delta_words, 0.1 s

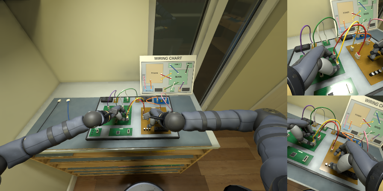R 26 530 315, -37 93 -1, -2 0 100, 16, tips 15 25 124, 15 69 125, 7 44 74, -10 41 66, -21 39 60. L -104 557 364, 54 84 4, 3 3 -100, 5, tips 16 -32 124, 16 -59 126, 6 -45 63, -10 -43 56, -22 -42 51. Base. Camera 625, 0 71 70, 100 0 0

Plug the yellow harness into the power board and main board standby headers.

R away 1 close 1t500500500i500500500m500500500r500500500l500500500 L left 1 down 3 near 1 tipnear 1 cw 1 tipleft 7 close 5t500488497i502513496m500500500r500500500l500500500
